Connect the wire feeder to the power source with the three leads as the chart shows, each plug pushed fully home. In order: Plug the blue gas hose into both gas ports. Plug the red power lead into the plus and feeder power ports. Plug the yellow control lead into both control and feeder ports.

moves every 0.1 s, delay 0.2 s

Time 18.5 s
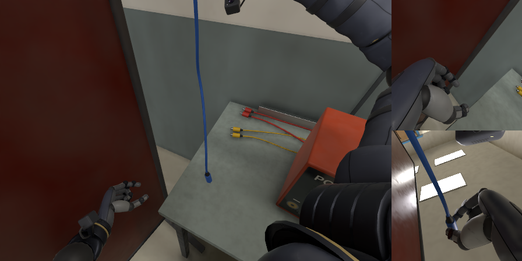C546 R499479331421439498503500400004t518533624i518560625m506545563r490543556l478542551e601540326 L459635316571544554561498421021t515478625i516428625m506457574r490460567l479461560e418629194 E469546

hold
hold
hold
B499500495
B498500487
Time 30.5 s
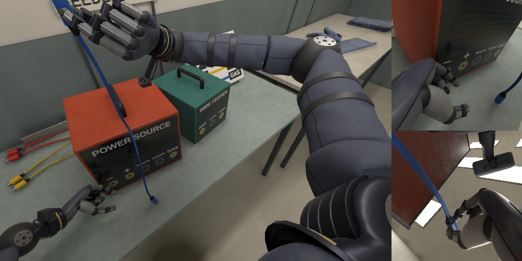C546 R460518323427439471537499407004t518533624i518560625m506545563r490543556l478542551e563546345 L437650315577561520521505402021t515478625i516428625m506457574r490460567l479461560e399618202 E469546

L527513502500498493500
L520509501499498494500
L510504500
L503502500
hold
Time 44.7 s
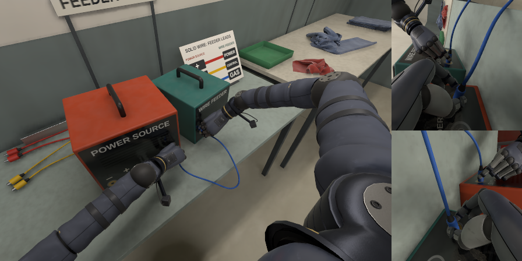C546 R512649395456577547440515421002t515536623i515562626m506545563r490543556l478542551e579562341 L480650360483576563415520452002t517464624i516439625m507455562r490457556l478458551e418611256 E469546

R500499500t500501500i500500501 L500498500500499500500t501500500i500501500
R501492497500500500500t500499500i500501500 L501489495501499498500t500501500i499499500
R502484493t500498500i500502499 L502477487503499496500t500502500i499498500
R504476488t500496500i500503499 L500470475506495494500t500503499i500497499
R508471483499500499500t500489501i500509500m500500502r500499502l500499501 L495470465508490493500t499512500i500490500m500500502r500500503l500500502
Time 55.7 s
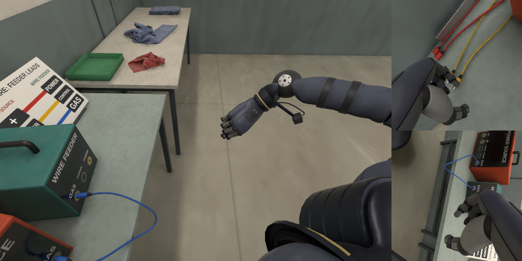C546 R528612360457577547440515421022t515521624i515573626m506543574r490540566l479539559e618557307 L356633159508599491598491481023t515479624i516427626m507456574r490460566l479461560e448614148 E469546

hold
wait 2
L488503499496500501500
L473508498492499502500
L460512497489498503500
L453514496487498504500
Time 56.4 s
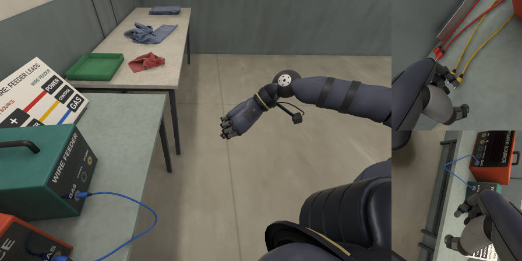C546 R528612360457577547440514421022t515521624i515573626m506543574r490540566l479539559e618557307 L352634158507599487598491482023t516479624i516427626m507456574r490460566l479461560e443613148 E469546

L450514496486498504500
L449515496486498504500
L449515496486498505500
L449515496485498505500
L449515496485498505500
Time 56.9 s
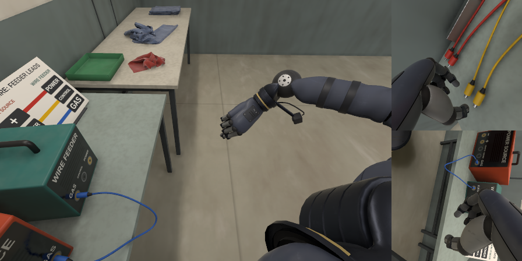C546 R528612360457577547440515421022t515521624i515573626m506543574r490540566l479539559e618557307 L330640155503594466599492487023t516479624i516427626m507456574r490460566l479461560e427611150 E469546

L449516496485498505500
L449516496486498505500
L452515496486499505500
L462511497489499504500
L474507498493499503500
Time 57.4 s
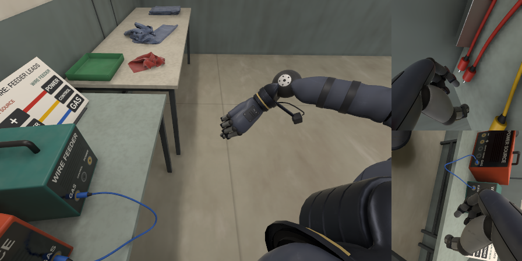C546 R528612360457577547440515421022t515521624i515573626m506543574r490540566l479539559e618557307 L300649152498580441600497493023t516479624i516427626m507456574r490460566l479461560e401605164 E469546

L487503499496500502500
hold
hold
hold
L500511500501500500500
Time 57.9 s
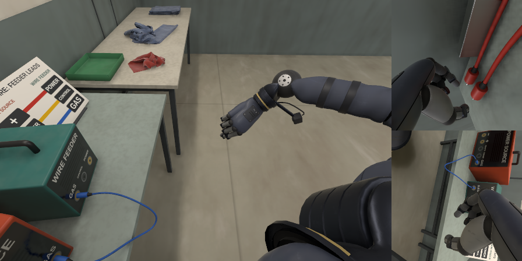C546 R528612360457577547440515421022t515521624i515573626m506543574r490540566l479539559e618557307 L290651150496574433600500494023t516479624i516427626m507456574r490460566l479461560e395602170 E469546

L500521500
L500522500
L500517500
L500512500
L500509500
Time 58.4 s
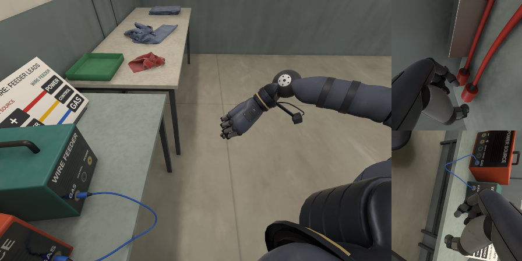C546 R528612360457577547440515421022t515521624i515573626m506543574r490540566l479539559e618557307 L290659150496575434600500494022t516479624i516427626m507456574r490460566l479461560e394604173 E469546

L500505500
hold
Li499499499
L500500500
Lt500497500i500505500
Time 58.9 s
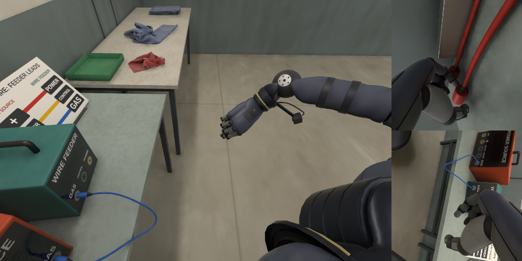C546 R528612360457577547440515421022t515521624i515573626m506543574r490540566l479539559e618557307 L290662150496575434600500494022t516479624i515427626m507456574r490460566l479461560e393604174 E469546

Lt499496500i500504500
Lt499496500i500504500
Lt500496500i500504500
Lt500497500
Lt500497500i500504500
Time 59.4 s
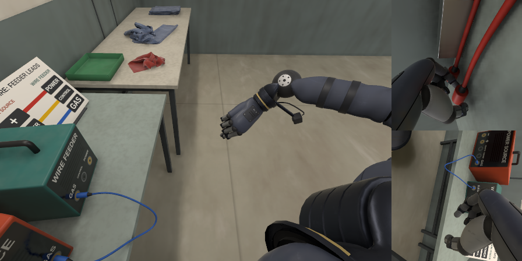C546 R528612360457577547440515421022t515521624i515573626m506543574r490540566l479539559e618557307 L290662150496575434600500494016t515475624i515431625m507456574r490460566l479461560e393604175 E469546

Lt500497500i500505500
Lt500496500i499500500
Lt500495499i501506499
Lt502484495i503517494m500500497r500499498l500500498
Lt503475490i505527489r500500497l501500497
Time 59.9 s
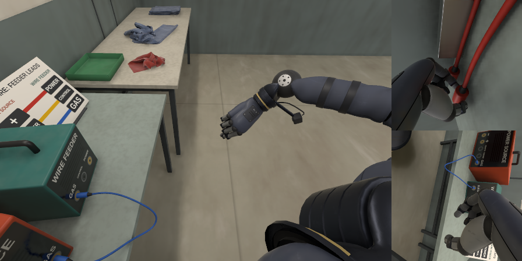C546 R528612360457577547440515421022t515521624i515573626m506543574r490540566l479539559e618557307 L290662150496575434600500494012t515472624i515434626m507456574r490460566l479461560e393604174 E469546

Lt503473489i505528488m500500497r500500497
L500497500t503472489i504528488m500500497r500500497l501499497
L500483500t503473490m500500497r500500497
L500467500m500500497r500500497l500500498
L500458500m500500497r500500497l500500498
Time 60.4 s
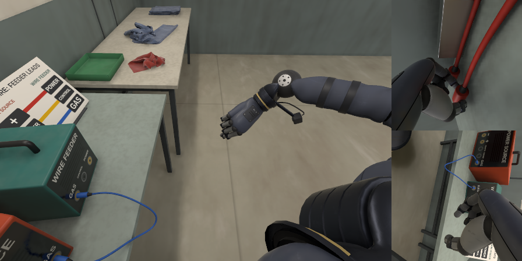C546 R528612360457577547440515421022t515521624i515573626m506543574r490540566l479539559e618557307 L291661150496575433600500494009t515470624i517436625m507456570r490460562l479460556e394604173 E469546

L501461500
L500476500m500500497r500499497l500499498
hold
Lt504472489m500500497l500499498
L500500500t505472489m500499498r499499499
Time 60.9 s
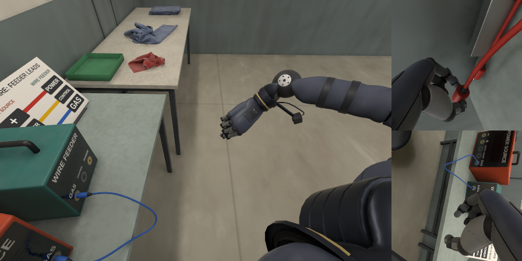C546 R528612360457577547440515421022t515521624i515573626m506543574r490540566l479539559e618557307 L290644150496575434600500494009t515470624i518436625m507456565r490459558l479459553e395601167 E469546

hold
hold
Lr500498499
hold
hold
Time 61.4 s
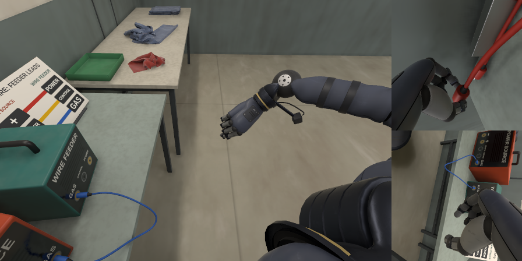C546 R528612360457577547440515421022t515521624i515573626m506543574r490540566l479539559e618557307 L290644150496575433600500494010t515470624i518436625m507455563r490458556l478459551e395601167 E469546

hold
hold
Lt505472489
hold
hold
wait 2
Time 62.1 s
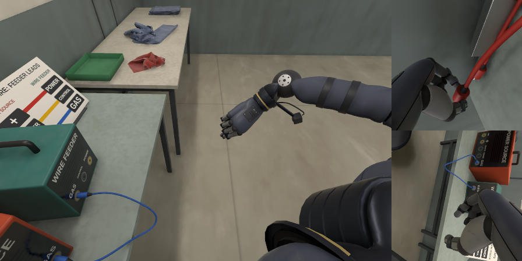C546 R528612360457577547440515421022t515521624i515573626m506543574r490540566l479539559e618557307 L290645150496575434600500494010t516470624i518436625m507455563r490457556l478459551e395601167 E469546

hold
R500499500 L500499500t505472489
R500496500e500496500 L500495500e500494498
R500489500e500489500 L500489500e500487498
R500482500e500482500 L500482500e500482499
R501477500e500480500 L501477500e501480499
R501475500e500480499 L500474500e501478498
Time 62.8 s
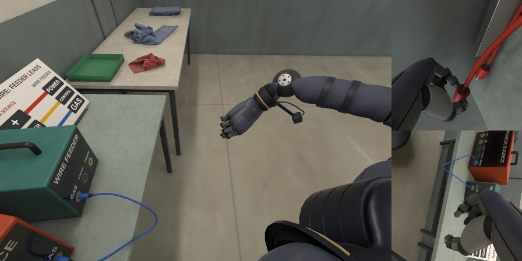C546 R528611360457577547440515421022t515521624i515573626m506543574r490540566l479539559e618557307 L290644150496575434600500494010t517470624i518436625m507455563r490457556l478459551e395600167 E469546

R500477500e500480500 L500477500e500479499
R500480500e500481500 L500479500e500481500
R500482500e500482500 L500481500e501482500
R500483500e500482500 L500483500e501482500
R500482500e500482500 L501482500e501481500
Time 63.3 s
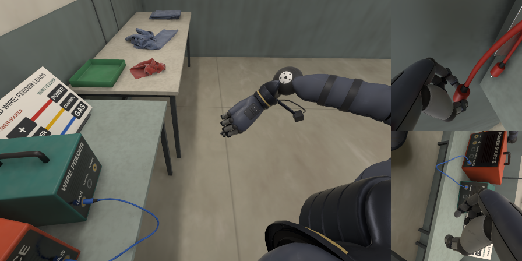C546 R528610360457577547440515421022t515521624i515573626m506543574r490540566l479539559e618557307 L290642150496575433600500494010t517470624i518436625m507455563r490457556l478459551e395600166 E469546

R500479500e500480500 L501479500e501480500
R500480500e500479500 L500480500e500479500
R500481500e500479500 L500480500e500480500
R500481500e500480500 L500481500e500481500
R501483500e500481500 L500482500e500481500
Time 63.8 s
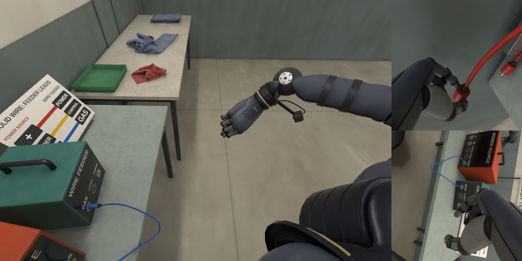C546 R528610360457577547440515421022t515521624i515573626m506543574r490540566l479539559e618557307 L290643150496575433600500494010t517470624i518436625m507455563r490457556l478459551e395600166 E469546

R500487500e500481500 L500487500e500482502
R500493500e500488501 L500493500e500489502
Lt505472489e501497501
hold
hold
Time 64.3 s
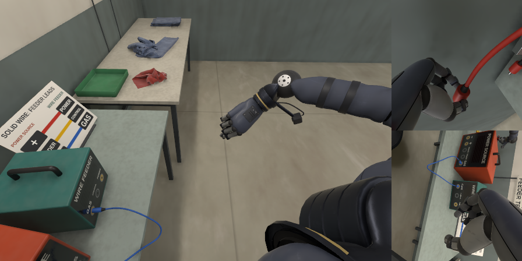C546 R528612360457577547440515421022t515521624i515573626m506543574r490540566l479539559e618557307 L290645150496575433600500494010t518470624i518436625m507455563r490457556l478459551e395600167 E469546

hold
hold
hold
L500499500
hold
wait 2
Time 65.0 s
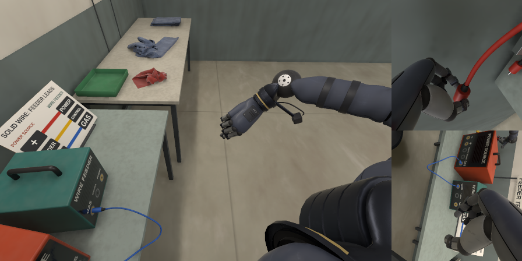C546 R528612360457577547440515421022t515521624i515573626m506543574r490540566l479539559e618557307 L290644150496575433600500494010t520471624i518436625m507455563r490457556l478459551e395600167 E469546

R495500495499500502500 L502487504496500501500
R489501490497499505500 L503474509491499501500
R485503485496499507500 L505464514486498501500t501472489
R482504483495500508500 L507458518483498501500
R481505483494500509500 L508453520482498501500
R482506485494500509500 L507452521483497500500
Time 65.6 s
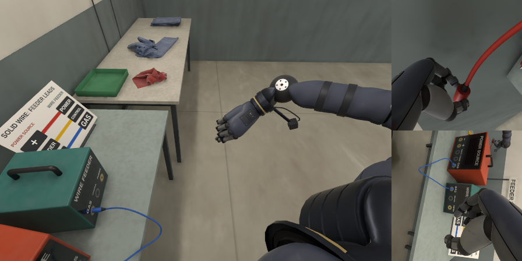C546 R521613354450576542440505420022t515521624i515573626m506543574r490540566l479539559e618557308 L292630156496561421600501496010t519470624i518436625m507455563r490457556l478459551e394599166 E469546

R484506486493501509500 L506452522484496500500
R485506486492502508500 L505453523484496500500
R485507487492502508500 L504453523485497500500
R486508487493502507500 L503453523486497500500
R487507488492503507500 L503453524486497499500
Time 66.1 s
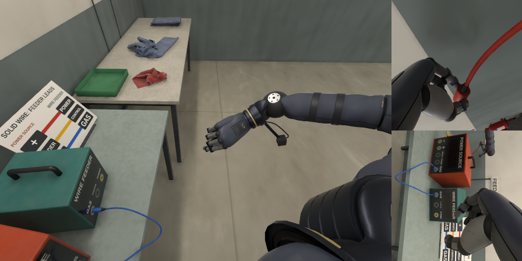C546 R512616346440572533439485422022t515521624i515573626m506543574r490540566l479539559e616556311 L296604167500534406600501501010t519470624i518436625m507455563r490457556l478459551e387591170 E469546

R487507488492503507500 L502454525486497499500
R487508489492503506500 L502454525487497499500
R488508490492503506500 L501454526488497499500
R489508490491504506500 L501455526489498499500
R490508490491504505500 L502455525489498499500
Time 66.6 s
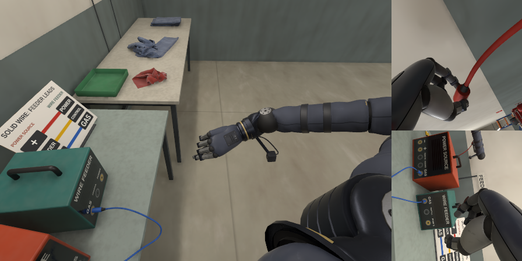C546 R505620340433569526437466430022t515521624i515573626m506543574r490540566l479539559e613556315 L297578180506510401600500506010t519470624i518436625m507455563r490457556l478459551e378583180 E469546

R489508490491504505500 L502453523489499499500
R489508491491505505500 L502452521489499499500
R490508491492505504500 L502451518489499499500
R490508490492504504500 L501450514489500499500
R490508490491505503500 L501449508489501499500
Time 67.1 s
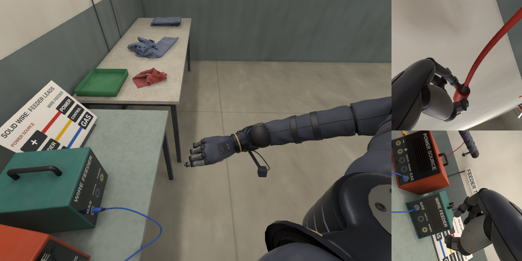C546 R499624335429567521435450442022t515521624i515573626m506543574r490540566l479539559e609558320 L298552192509490401600499509010t519470624i518436625m507455563r490457556l478459551e373577193 E469546

R491509492491505503500 L501449504490501499500
R491508491491505503500 L500448500490501499500
R491509492491505503500 L500447497490502499500
R491509492491505502500 L500448494490502499500
R492509492491505502500 L500448491490503499500
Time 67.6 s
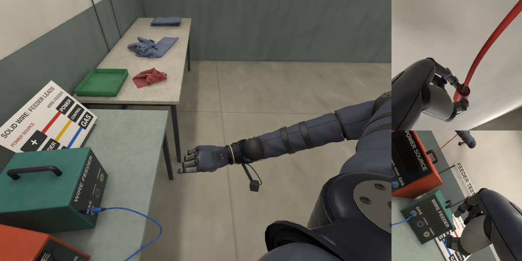C546 R493629330427567516434438458022t515521624i515573626m506543574r490540566l479539559e604563324 L297523195506472404600499507010t519470624i518436625m507455563r490457556l478459551e371568197 E469546

R493506493493505502500 L500449488490504499500
R495504495495504501500 L500449485490504500500e500483488
R498502497 L500449482490505500500e500483487
R500501499 L501450481491506500500e501485486
L502451482491506501500e502486486
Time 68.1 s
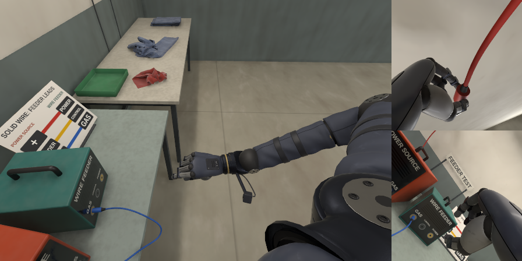C546 R490633327427567513433432470022t515521624i515573626m506543574r490540566l479539559e602566326 L297495188500455411600498501010t519470624i518436625m507455563r490457556l478459551e370560193 E469546

L502450482491507501500e502487489
L502450482491508501500
L503450482491509502500
L504450482491510502500
L506450482492510502500
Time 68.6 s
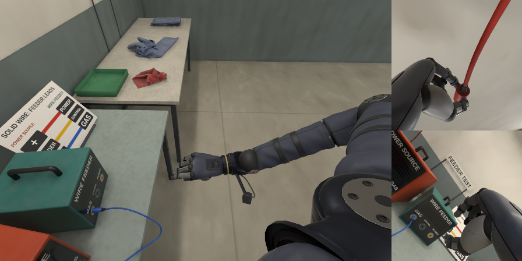C546 R490633327427567513433432470022t515521624i515573626m506543574r490540566l479539559e602567326 L297468179490442419599499488010t519470624i518436625m507455563r490457556l478459551e371552188 E469546

L507450482493511502500
L507449484493512502500
L508449486493513503500
L509449488494514503500
L511449489495515503500t501472489
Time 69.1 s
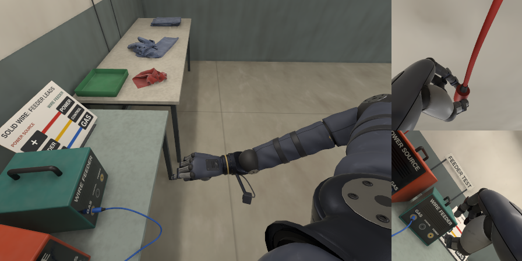C546 R490633327427567513433432470022t515521624i515573626m506543574r490540566l479539559e602567326 L300441170477432431595500468010t519470624i518436625m507455563r490457556l478459551e372541191 E469546

L513450491495515503500
L512459494496513502500
L511469496497510501500
L513477499498507501500
L518481502499506501500
